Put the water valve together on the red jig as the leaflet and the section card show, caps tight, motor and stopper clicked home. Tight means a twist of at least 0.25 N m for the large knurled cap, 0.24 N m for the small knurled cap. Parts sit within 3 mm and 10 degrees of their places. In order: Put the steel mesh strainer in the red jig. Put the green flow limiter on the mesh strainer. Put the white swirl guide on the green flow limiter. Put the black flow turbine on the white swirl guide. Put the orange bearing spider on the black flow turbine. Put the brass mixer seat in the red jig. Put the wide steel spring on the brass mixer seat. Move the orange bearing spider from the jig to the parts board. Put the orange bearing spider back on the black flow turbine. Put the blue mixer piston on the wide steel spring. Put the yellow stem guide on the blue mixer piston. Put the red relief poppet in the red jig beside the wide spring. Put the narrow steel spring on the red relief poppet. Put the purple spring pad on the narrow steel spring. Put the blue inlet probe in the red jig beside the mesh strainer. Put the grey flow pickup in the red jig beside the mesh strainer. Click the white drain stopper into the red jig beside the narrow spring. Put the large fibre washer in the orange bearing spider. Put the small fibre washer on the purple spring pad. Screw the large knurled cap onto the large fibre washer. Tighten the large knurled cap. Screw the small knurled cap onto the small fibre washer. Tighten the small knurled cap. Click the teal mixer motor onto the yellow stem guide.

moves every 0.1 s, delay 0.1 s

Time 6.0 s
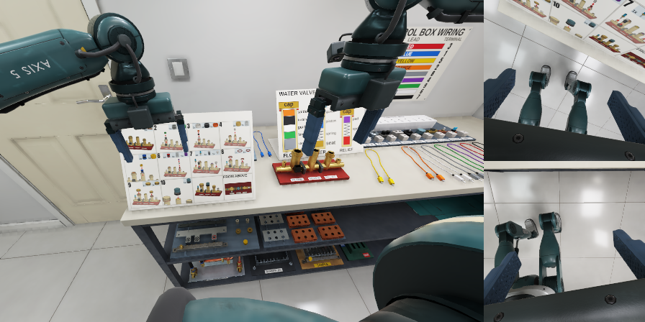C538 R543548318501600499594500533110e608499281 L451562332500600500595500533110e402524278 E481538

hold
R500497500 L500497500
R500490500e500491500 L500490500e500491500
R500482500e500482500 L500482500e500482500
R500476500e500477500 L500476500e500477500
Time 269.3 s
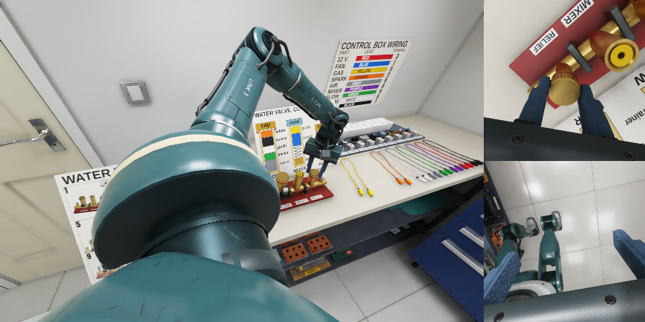C538 R589548186499600499533500406110e552498120 L568612372499600500425499566034e508516354 E571538

L502500500499553498500
L502500500499553498500
L502500500499552499500e492510505
L502500499499552499500
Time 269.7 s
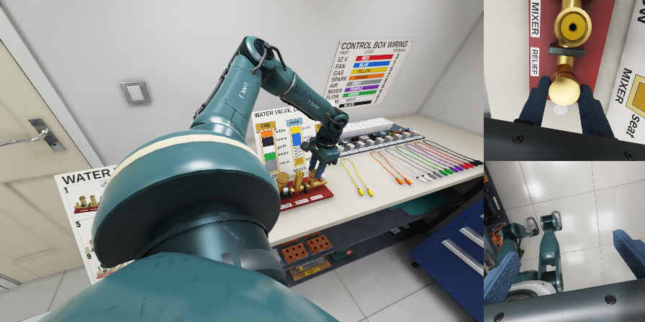C538 R589548186499600499533500406110e552498120 L568612372499600500492500600034e505519356 E571538

L502500499499552499500
L502500499499552498500
L502500499499553499500e499502501
L502500499499553499500
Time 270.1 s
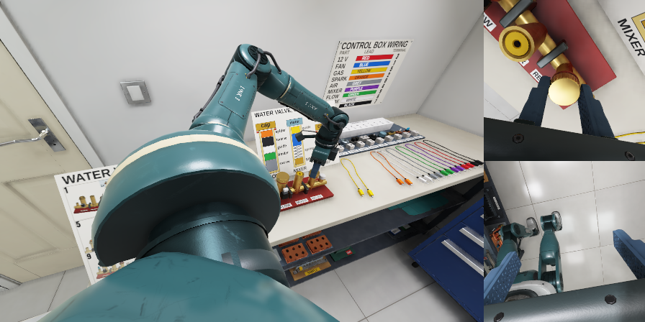C538 R589548186499600499533500406110e552498120 L568612372499600500562500578034e503523358 E571538

L502500499499551499500
L501500500500546499500e501498499
L501500501500537499500
L502500501500522500500
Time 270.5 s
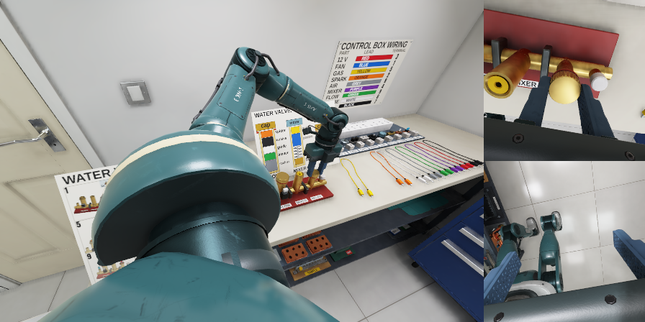C538 R589548186499600499533500406110e552498121 L568612371500600500598500517034e503523358 E571538

L502500500500510500500
L502500500
hold
L502500500500503499500
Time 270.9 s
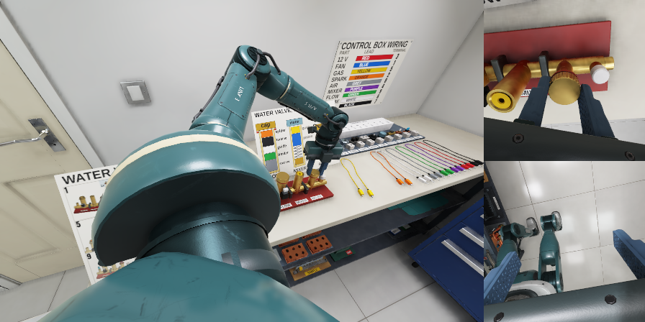C538 R589548186499600499533500406110e552498120 L568612372499600500600501498034e503523358 E571538

L502500500500515499500
L502500500500528499500
L502500500500535499500
L502500500500533499500e502498499
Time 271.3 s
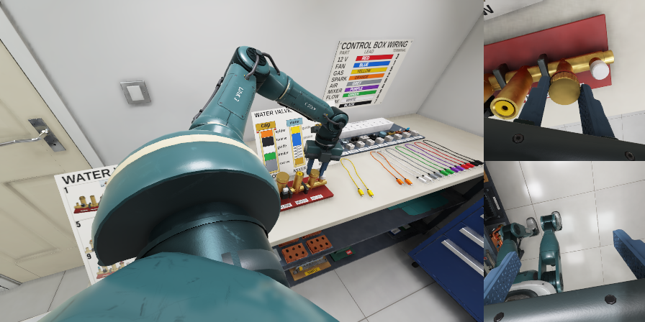C538 R589548186499600499533500406110e552498120 L568612372499600500597501477034e503523358 E571538

L502499499500521499500
L502499499500509499500
hold
hold
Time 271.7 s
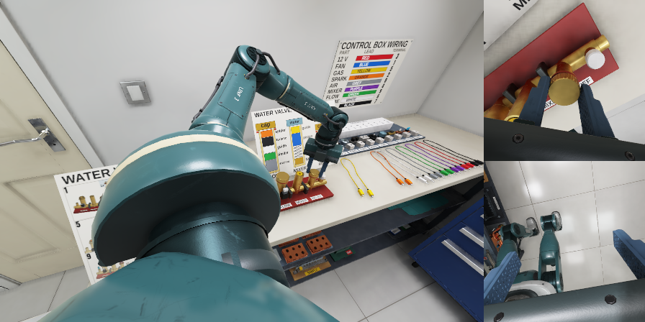C538 R589547186499600499533500406110e552498120 L568612372500600500586500449034e503523358 E571538

L502499499500510500500
L502499499500519500500
L502499499500522499500
L501500499499520499500
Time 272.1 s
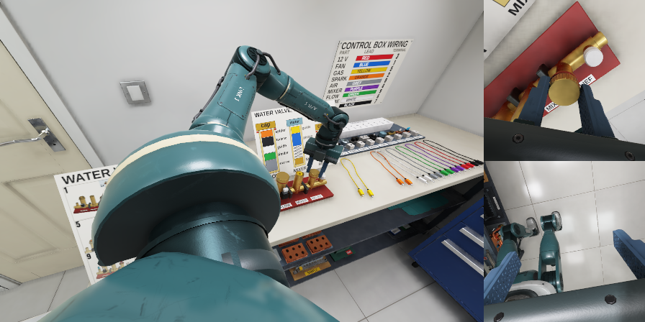C538 R589547186499600499533500406110e552498120 L568612372499600500579501438035e503523358 E571538

L501500498499513499500
hold
hold
L501500499500501500510
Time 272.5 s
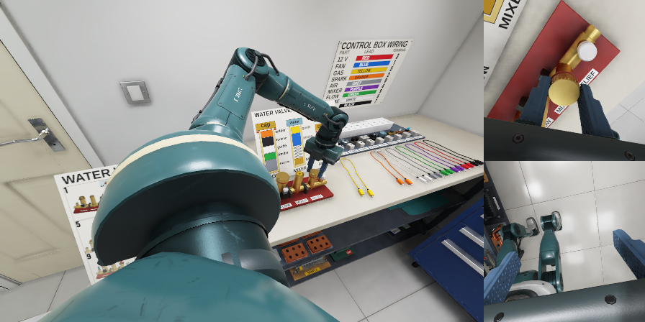C538 R589547186499600499533500406110e552498120 L568612372500600500566500425034e502524358 E571538

hold
hold
hold
L499499500
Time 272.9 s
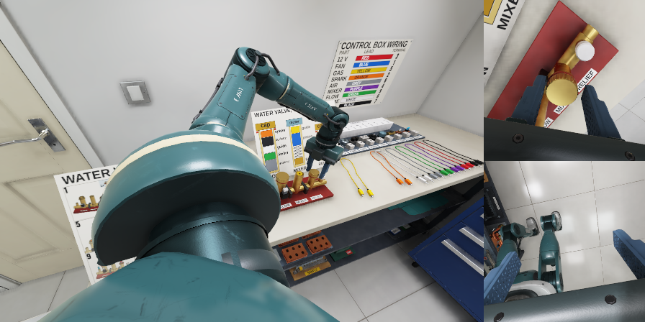C538 R589548186499600499533500406110e552498120 L568612372500600500565500424044e502524358 E571538

L500491500
L500483500500499500500
L499481499500494500500
L498484499500487500500
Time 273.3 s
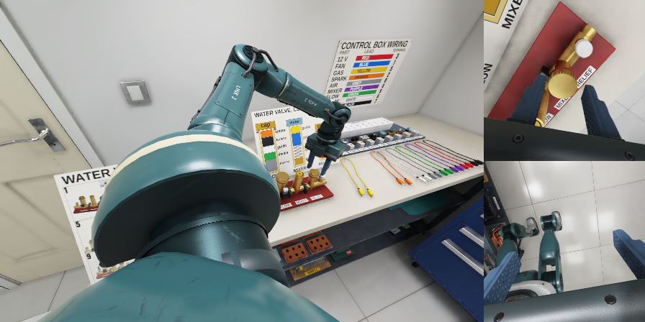C538 R589548186499600499533500406110e552498120 L568607372500600500566500425044e501522358 E571538

L497486500500483500500
L496486500500481500500
L493487499500480501500
L492488499500480501500
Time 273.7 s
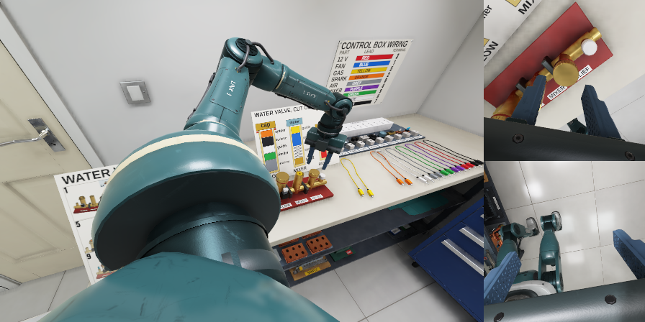C538 R589548186499600499533500406110e552498120 L567601371500600500583500444044e498519358 E571538

L492488500500481500500
L490488500500481500500e486498501
L489489500500480500500e486501502
L489490501500480500500
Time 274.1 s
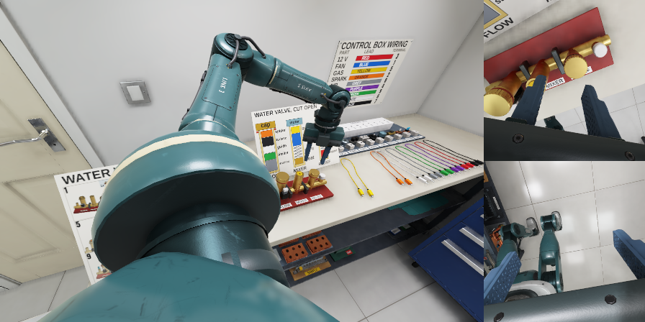C538 R589548186499600499533500406110e552498120 L563596371500600500595500470044e493517358 E571538

L489491501500481500500
L488491501500481501500
L487491501500480501500
L488491502500480500500
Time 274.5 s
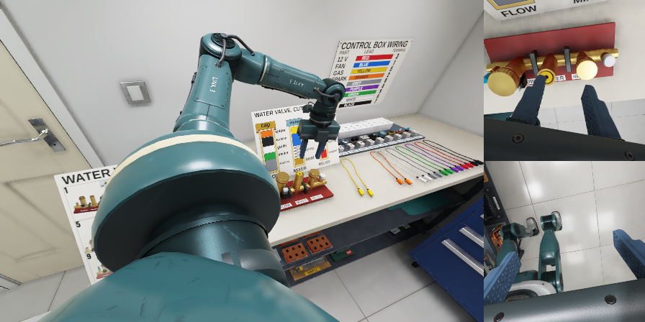C538 R589548186499600499533500406110e552498120 L558592372500600500600500499044e487517358 E571538

L488492502500481500500
L488492502500481500500
L487492503500481501500
L487493503500481501500
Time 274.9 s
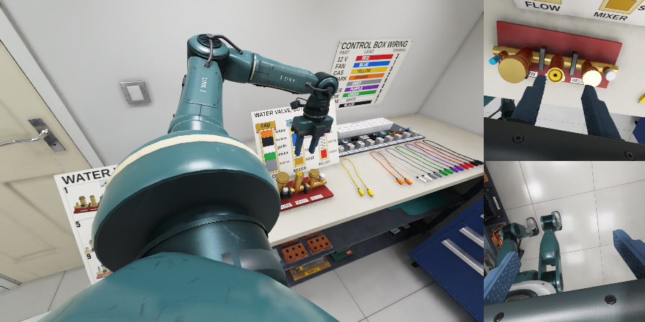C538 R589548186499600499533500406110e552498120 L553589372500600500596500528044e481518358 E571538

L487493503500480500500
L487494503500480500500
L487494504500481500500
L487494504500481500500
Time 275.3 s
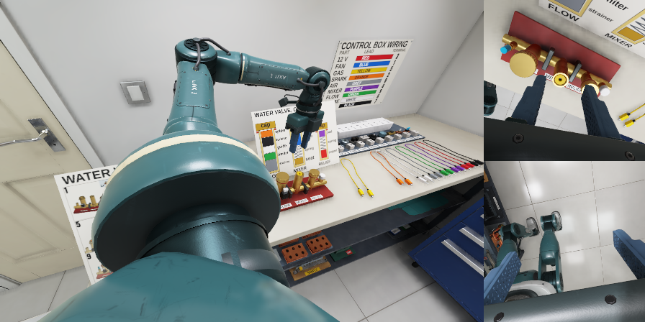C538 R589548186499600499533500406110e552498120 L547586374500600500584500554044e475519358 E571538

L486494504500481501500e487512501
L486495504500480501500e487513501
L487495504500480500500e487512500
L486495504500481500500
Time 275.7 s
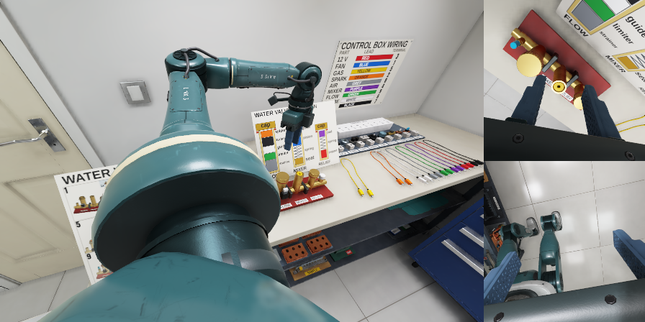C538 R589548186499600499533500406110e552498120 L541583375500600500565500576044e469524358 E571538

L486496504500481500500
L486496504500481501500
L485497504500480501500
L485497504500480500500
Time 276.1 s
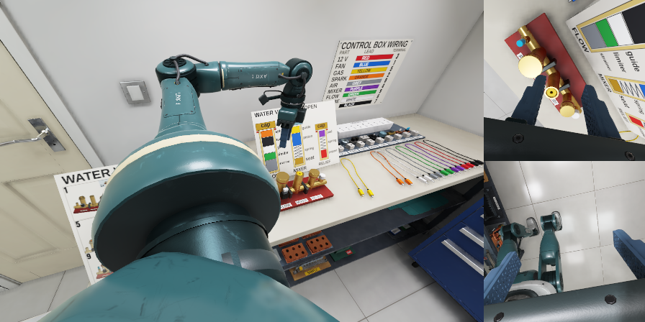C538 R589547186499600499533500406110e552498120 L536581377500600500541500591044e463528358 E571538

L485497504500480500500
L485498504500481500500
L486499503500481500500
L486499503499480501500
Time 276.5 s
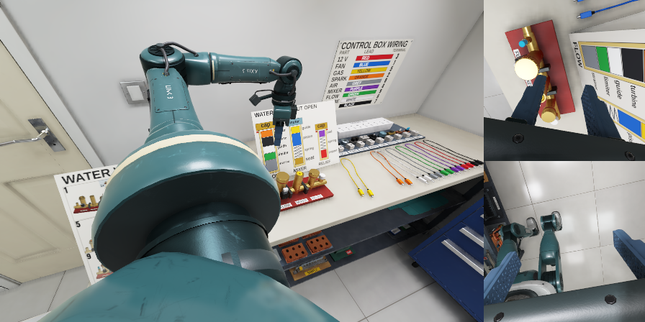C538 R589547186499600499533500406110e552498120 L529581379500600500513500599044e458522354 E571538

L485499503499480501500
L485499503500481500500
L485500503500481500500
L486500503500480500500
